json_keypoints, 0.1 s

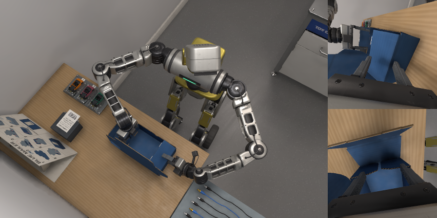R 446 -167 88, -2 1 -100, -100 7 2, 92. L 473 76 107, -6 -88 -47, 4 47 -88, 58. Base. Camera 763 269 1615, -32 -21 -92, -50 87 -3
{"right": {"points": [448.1, -167.9, 207.7, 502.1, -171.1, 86.8, 390.2, -163.2, 88.6]}, "left": {"points": [480.0, 181.4, 163.8, 474.0, 93.9, 73.0, 471.2, 57.4, 142.0]}, "base": [0.0, 0.0, 0.000]}

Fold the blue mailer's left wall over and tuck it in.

{"right": {"points": [448.9, -168.9, 197.8, 502.5, -172.5, 76.6, 390.4, -164.7, 79.0]}, "left": {"points": [478.5, 168.7, 171.8, 474.4, 93.2, 70.9, 471.1, 48.4, 134.6]}}
